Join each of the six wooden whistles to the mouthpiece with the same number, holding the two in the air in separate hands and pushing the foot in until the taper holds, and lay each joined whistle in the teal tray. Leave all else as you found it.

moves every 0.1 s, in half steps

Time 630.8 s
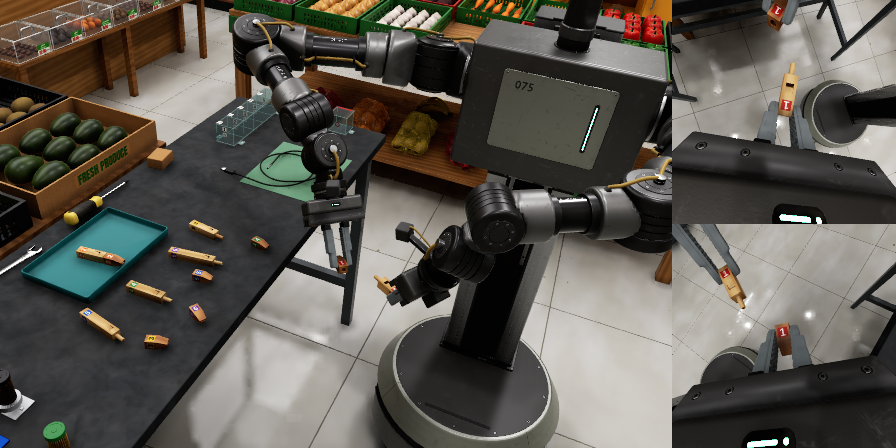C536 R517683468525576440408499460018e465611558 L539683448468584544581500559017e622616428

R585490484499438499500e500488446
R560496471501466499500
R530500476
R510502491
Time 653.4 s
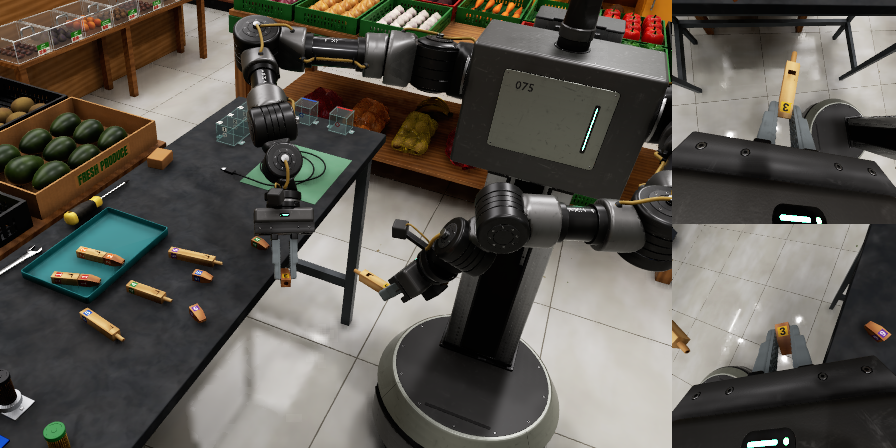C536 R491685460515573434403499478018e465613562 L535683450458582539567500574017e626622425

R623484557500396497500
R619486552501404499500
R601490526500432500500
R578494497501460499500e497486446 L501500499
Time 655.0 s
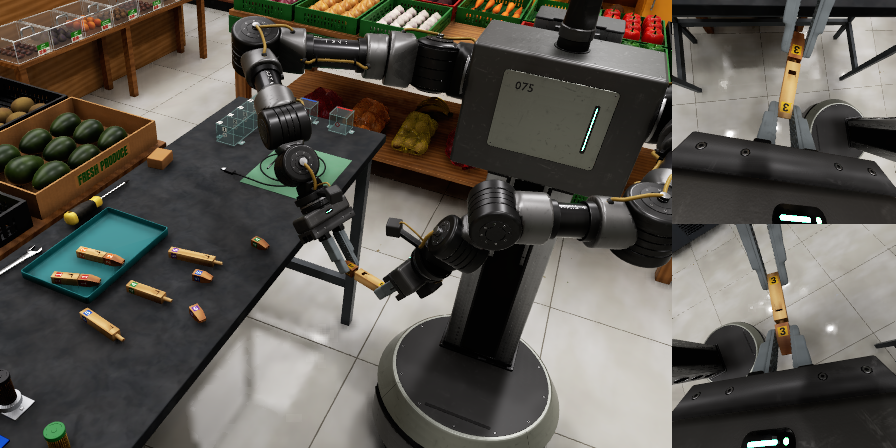C536 R518682464551573455433501426018e465610553 L532683452458582538567500574017e623621427

R515498487 L486500518
R510498491 L491498514
R506496495 L494496511
R503496500497500500500 L498496507501502501500
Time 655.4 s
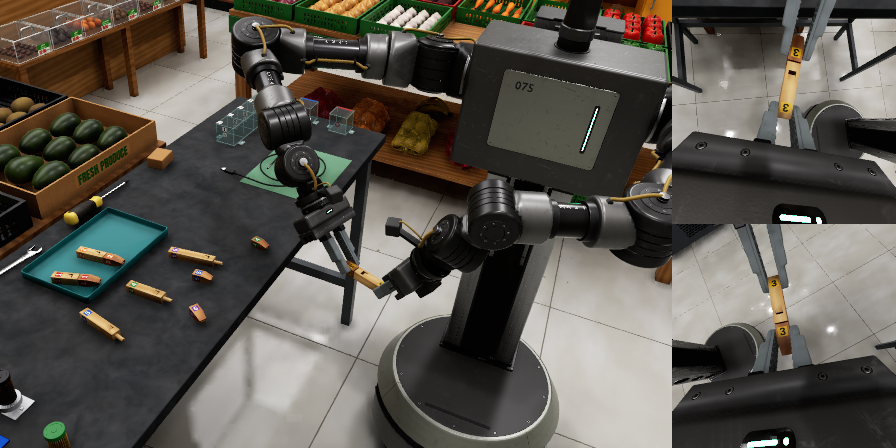C536 R519682464551573454433501426018e465611553 L532683452458582538566500575017e623621427

R498498504499500501500 L504498502500502500500
R497500503 L504498499
L504500499500500500500
R496502501501500501500
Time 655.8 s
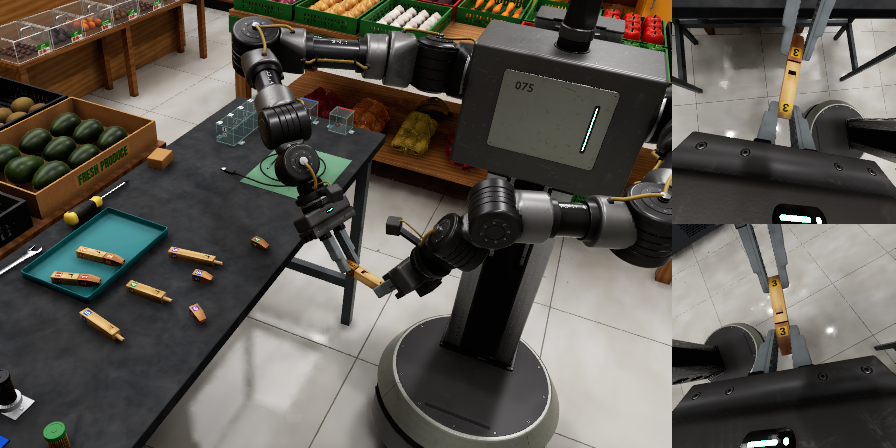C536 R519682465552572454433500425018e465611554 L532683452457582538566500575017e624621427

hold
hold
L503498497500502500523
hold
hold
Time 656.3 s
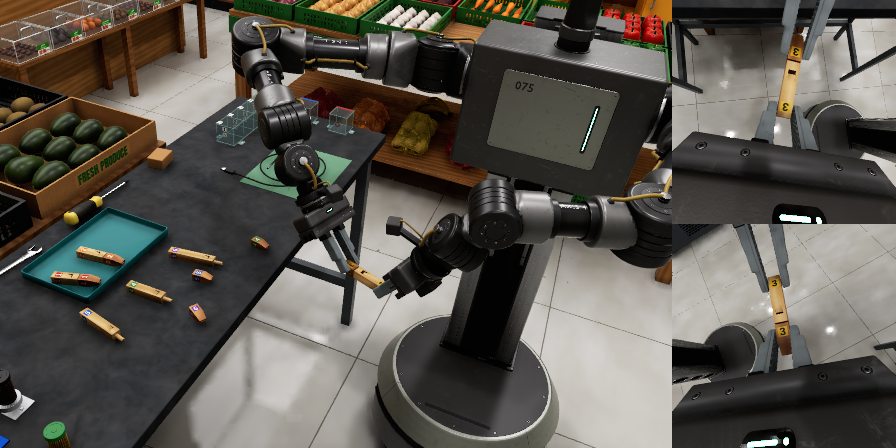C536 R518682465551573454433500425018e465611554 L533683452457582538567500574028e624621427

L503500500
hold
hold
R490508506500504500500 L504490496
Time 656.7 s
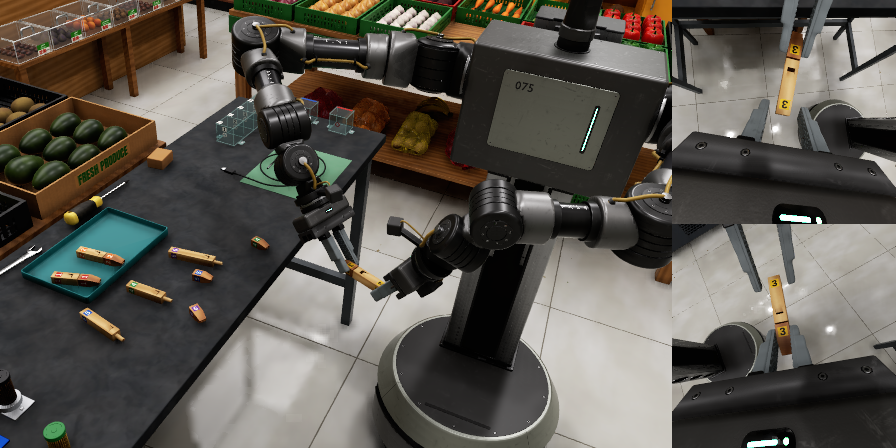C536 R518682465551573454433500425018e465610554 L533683452458582538567500574040e624621427

R469522517500510500500 L513474488
R431528521500528500500 L519462483
R390520515500556500500 L521456481
R361510509500578500500 L516466485
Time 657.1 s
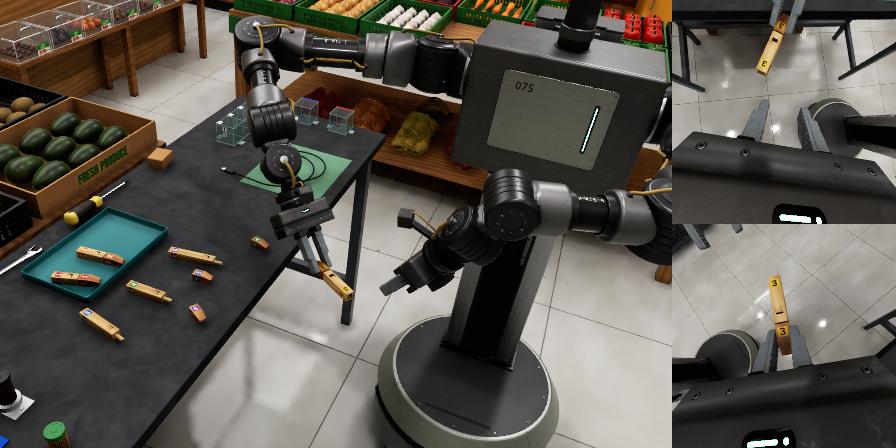C536 R501687468537573442416500446018e466614564 L536675449457582538567500574040e627617424

R348506510500590500500 L509482492
R346504511500592500500 L503496497
R345506512499592501500e505500530
R346504514499590501500
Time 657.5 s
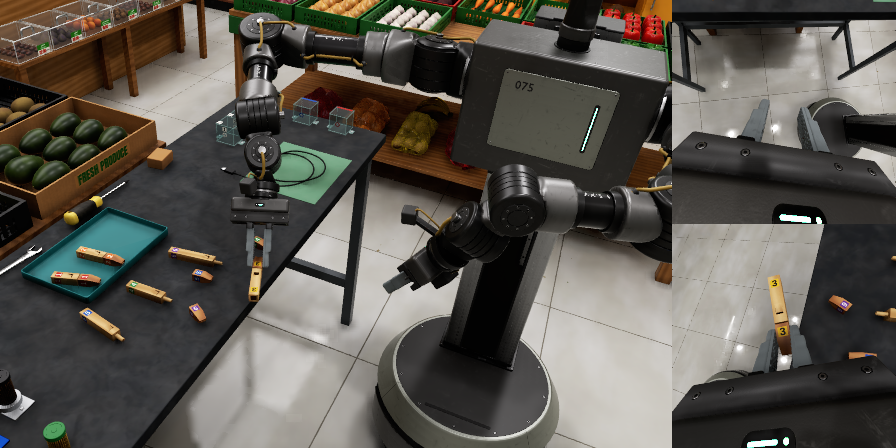C536 R470688470496573432400501507018e467615575 L537674448458582538567500574040e628616423

R349504517499590501500
R349506520501590501500
R349504520501590501500
R350504521501590501500e490490426
